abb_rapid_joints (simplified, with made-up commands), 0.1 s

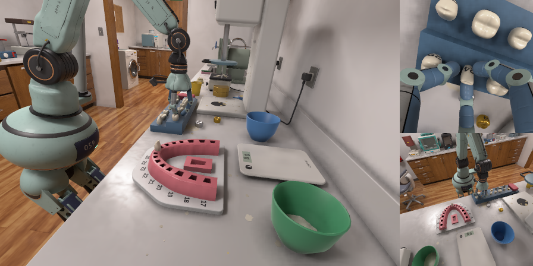R joints -7 13 115 -2 43 -72, 406 47 63, 0 0 -100, 18 98 0, 19, tips 0 -18 147, 15 9 146, -15 9 147. Torso joints 244. Base. Camera 557 -659 326, -8 90 -43, 99 12 7
MoveAbsJ [-6.7,12.9,114.6,-2.0,43.2,-71.8], v10, fine, tool0;
g_MoveTo 19.5;
Set_thumb [0.0,-17.8,146.5];
Set_index [15.2,9.0,146.3];
Set_middle [-15.2,9.1,146.5];
Set_torso [244.2];
Set_base [0.0,0.0,0.0];

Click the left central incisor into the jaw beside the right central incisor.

g_MoveTo 17.5;
Set_thumb [0.0,-15.4,146.5];
Set_index [13.2,8.1,146.3];
Set_middle [-13.4,7.7,146.6];
